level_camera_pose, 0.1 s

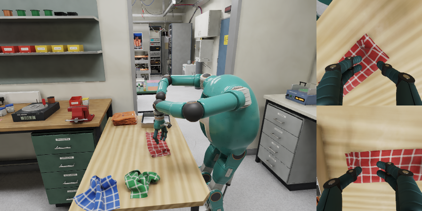R 3 580 1221, -4 100 -1, 18 0 -98, 34, tips 0 -26 145, 12 25 147, -12 25 147. L 2 573 1013, 2 100 2, -61 2 -79, 34, tips 0 26 146, 12 -25 147, -12 -25 147. Base. Camera 668, -1 32 95, 100 2 0
R501645555496600499518500402034t500500500i500500500m500500500 L501643503502600502439502421034t500500500i500500500m500500500 B500500500

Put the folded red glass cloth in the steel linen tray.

R501645553495600499519500402034 L499643504502600502427503431034
